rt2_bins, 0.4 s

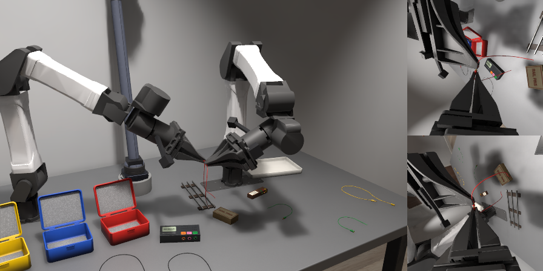R 227 123 169, 4 85 -53, -11 -52 -85, 4. L 251 136 168, -10 -85 -51, 8 50 -86, 4. Camera 1061 -219 532, -88 36 -32, 38 92 2

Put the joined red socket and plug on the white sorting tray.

0 130 128 128 128 127 127 255 126 128 128 128 130 128 255
